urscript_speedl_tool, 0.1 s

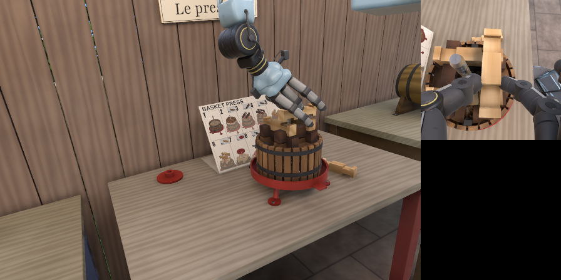R 234 220 829, 58 77 27, 43 -1 -90, 21, tips 0 -23 175, 30 95 176, 0 21 177, -30 94 176. Camera 525, -3 34 94, 100 9 0

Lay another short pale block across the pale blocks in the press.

speedl(in_tool([-0.010, -0.006, 0.013, 0.01, 0.13, 0.06]), a=5)
rq_move(245)
set_thumb([0.000, 0.000, 0.000])
set_index([0.000, 0.000, 0.000])
set_middle([0.000, 0.000, 0.000])
set_ring([0.000, 0.000, 0.000])
